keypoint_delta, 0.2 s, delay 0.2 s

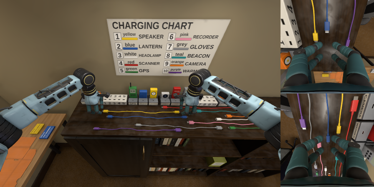R 256 500 397, 0 100 0, 0 0 100, 18, tips 19 -17 131, 19 17 131, -19 17 131, -19 -17 131. L -241 500 402, 0 100 0, 0 0 -100, 23, tips 19 19 131, 19 -19 131, -19 -19 131, -19 20 131. Base. Head 0 43. Camera 577, 0 68 73, 100 0 0

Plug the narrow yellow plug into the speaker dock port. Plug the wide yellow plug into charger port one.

R452553542503501505503500496t500500500i500500500m500500500r500499500 L545554543500500505501500496t500499500i500500500m500500500r500500500 B500500500 E500500
